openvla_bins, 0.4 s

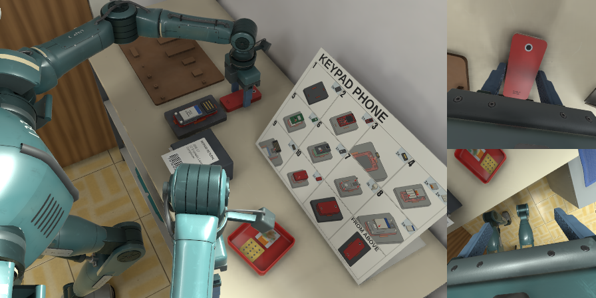R -29 174 646, 0 60 80, 21 78 -58, 110. L 49 -152 1139, 0 60 80, 49 70 -52, 54. Base. Camera 841, 0 -60 -80

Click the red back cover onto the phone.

128 128 128 128 128 128 255 128 127 127 128 128 128 83 128 128 128
